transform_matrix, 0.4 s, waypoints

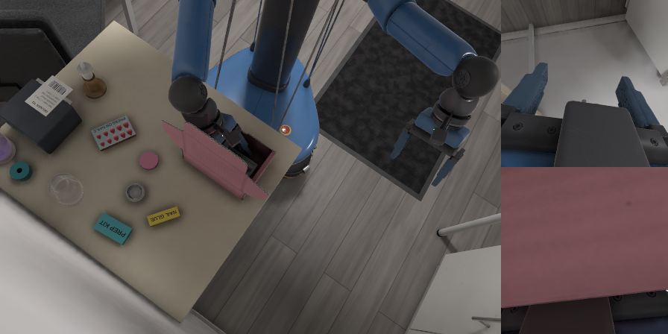R 480 34 22, 15 60 -79, -97 24 -1, 61. L 374 412 132, 48 8 -87, 41 86 30, 94. Base. Camera 787 73 898, -33 0 -94, -34 93 12
right matrix: -0.186 -0.971 0.152 0.480 -0.767 0.240 0.596 0.034 -0.615 -0.006 -0.789 0.022; gripper: 0.061
left matrix: -0.777 0.409 0.479 0.374 0.502 0.861 0.080 0.412 -0.380 0.303 -0.874 0.132; gripper: 0.094
base: 0.000 0.000 0.000

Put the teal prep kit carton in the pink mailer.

right matrix: -0.197 -0.968 0.152 0.479 -0.764 0.249 0.595 0.032 -0.614 0.001 -0.789 0.026; gripper: 0.070
left matrix: -0.777 0.409 0.479 0.376 0.502 0.861 0.080 0.411 -0.380 0.302 -0.874 0.133
